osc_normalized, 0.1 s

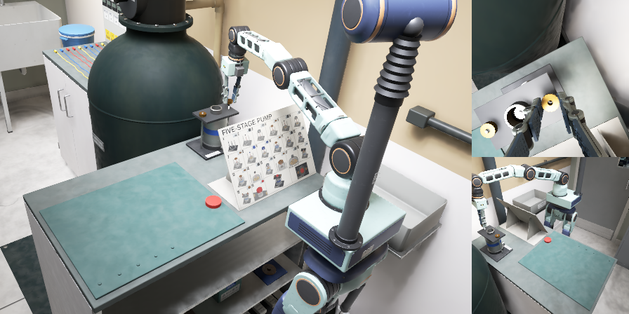R 744 -148 221, 12 -2 -99, -21 -98 0, 29. Base. Camera -464 911 974, 61 -57 -55, -64 -76 8

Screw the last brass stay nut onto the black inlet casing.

[0.000, 0.000, 0.000, 0.000, 0.000, 0.000, 0.73, 0.000, 0.000, 0.000]
